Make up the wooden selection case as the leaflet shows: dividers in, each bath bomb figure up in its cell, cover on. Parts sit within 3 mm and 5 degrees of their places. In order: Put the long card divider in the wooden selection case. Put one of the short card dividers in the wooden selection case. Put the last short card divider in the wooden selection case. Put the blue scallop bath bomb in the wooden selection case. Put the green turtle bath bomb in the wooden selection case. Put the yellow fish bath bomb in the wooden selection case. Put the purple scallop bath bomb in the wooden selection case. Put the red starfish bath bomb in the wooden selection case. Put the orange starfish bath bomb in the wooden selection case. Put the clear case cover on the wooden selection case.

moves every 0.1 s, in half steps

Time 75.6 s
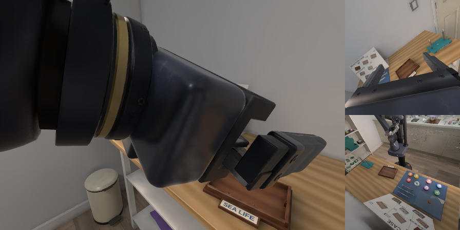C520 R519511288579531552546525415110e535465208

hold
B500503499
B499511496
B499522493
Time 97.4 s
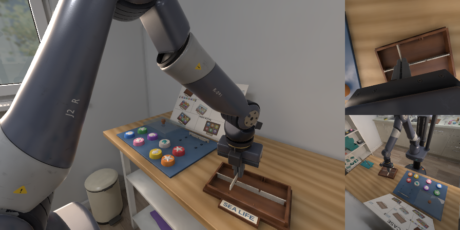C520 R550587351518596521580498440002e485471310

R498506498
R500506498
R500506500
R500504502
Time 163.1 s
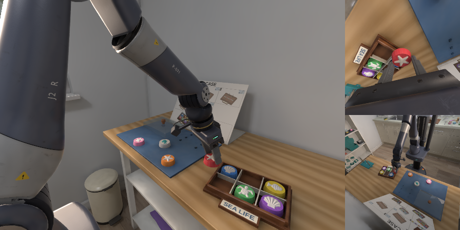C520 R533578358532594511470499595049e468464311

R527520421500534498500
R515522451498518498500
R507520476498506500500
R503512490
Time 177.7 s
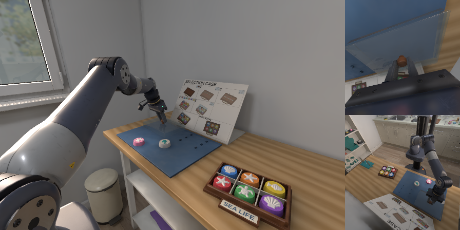C520 R484584463528593525434500575025e453507367

R498500498
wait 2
R498490498
R498476496
R505454490
R513442475500498500500
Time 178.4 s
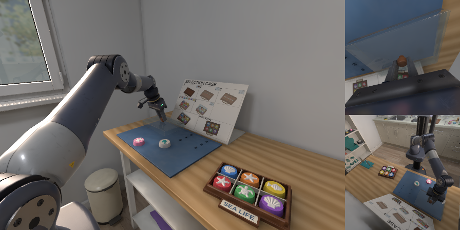C520 R484580462528593525434500575025e453505366

R533446442
R553462409500498500500
R562478391500496502500
R565490388500494502500
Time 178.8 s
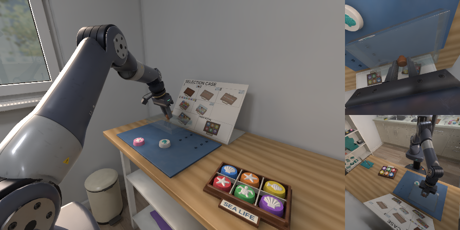C520 R494572446527593526432499573025e457487353

R565494386498494500500
R565496386498496500500
R565498388500496500500
R565498388500494500500
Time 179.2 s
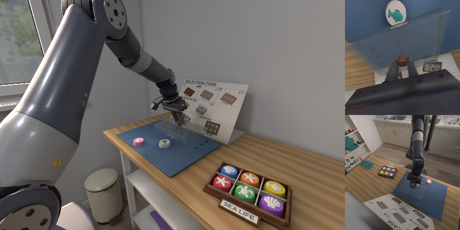C520 R508571422526593527429499570025e462475337

R565498388498494500500
R564498390498494500500
R564498390500494500500
R564498390500496500500
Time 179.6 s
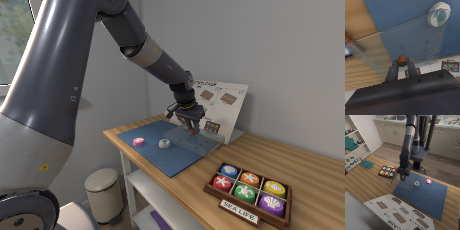C520 R523571397524593528425499566025e467468324

R564498390500496498500
R565498388500494498500
R564498390498494500500
R566498390498494500500
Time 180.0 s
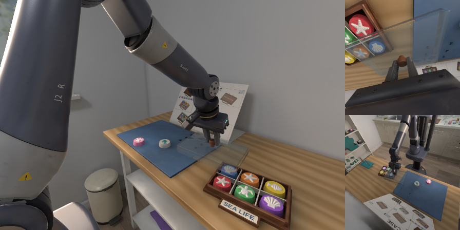C520 R537571373524593529423500563025e471465312

R562500391500496500500
R562502391500496500500
R556508405
R547514423500498500500
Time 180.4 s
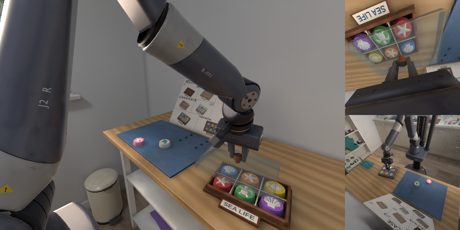C520 R551572350523593530421499561025e477465304

R529516450
R516514473
R505510488498500498500
hold
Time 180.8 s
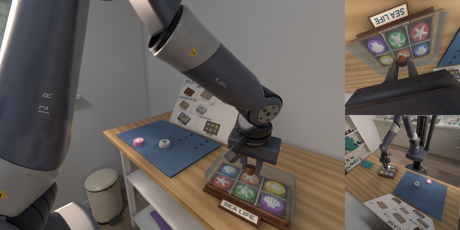C520 R555576343523593530420500560025e480467302

hold
hold
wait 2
R498498502
hold
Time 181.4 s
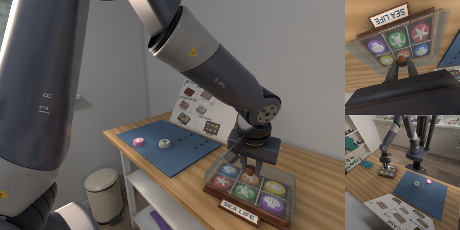C520 R555576343523593530420500560025e480467302

hold
hold
R500504500
R500512500
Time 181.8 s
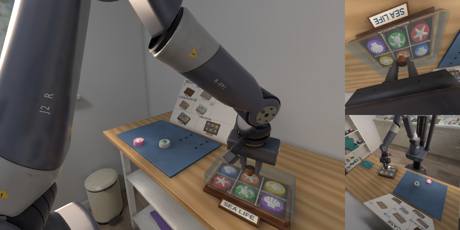C520 R555577343523593530420500560025e481467302

R500518500
R500522500502500498500
R500520500
R498516498
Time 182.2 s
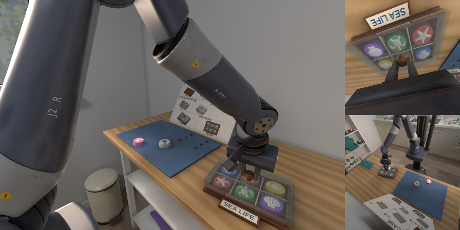C520 R555582344524592530420500561025e483469303

R498510498
R498508498
hold
hold
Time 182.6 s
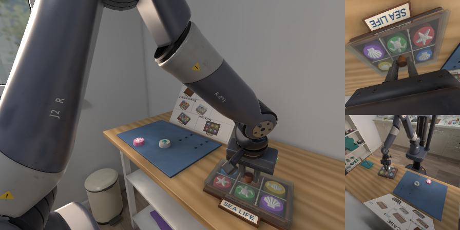C520 R555583343524592530420501561025e484469303

R498500500500500500511
hold
hold
R500500498
R500498498
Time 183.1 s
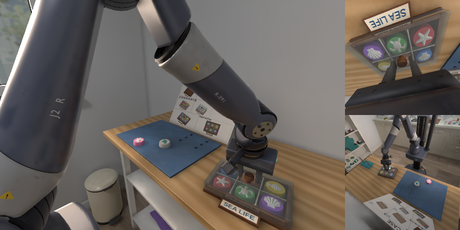C520 R555583343524592530420501561036e484469303

R500490498
R498480500500500500534
R498466500
R496450498
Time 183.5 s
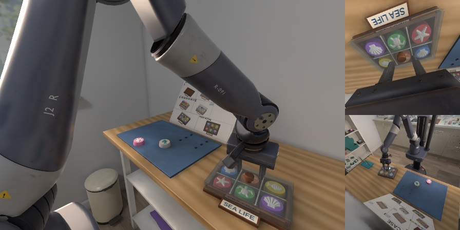C520 R555578344524592530420501560053e482468302

R490434493
R483420489
R479424489
R479436489
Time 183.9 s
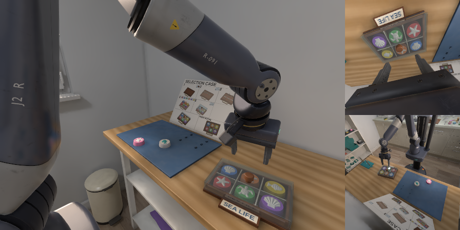C520 R551562342524592530420501560070e472462298

R482456491
R488474493
R494488498
hold
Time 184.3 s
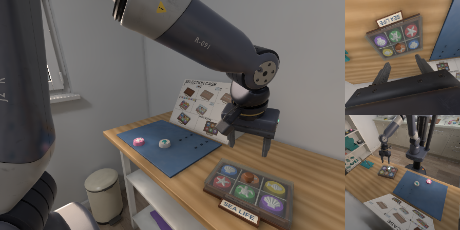C520 R549557341524592530420500561070e466460296

hold
hold
hold
hold
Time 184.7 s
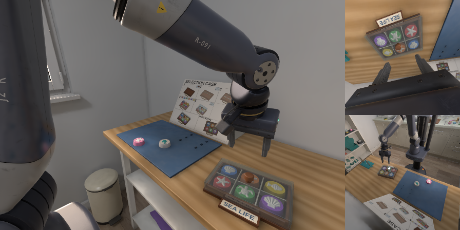C520 R549557341524592530420500560070e466460296

hold
hold
hold
hold
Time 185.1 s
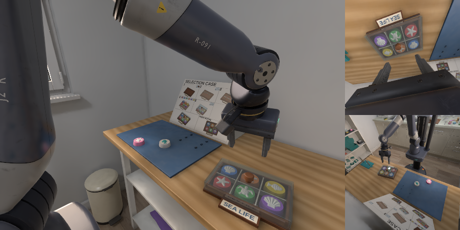C520 R549557341524592530420500560070e466460296

done
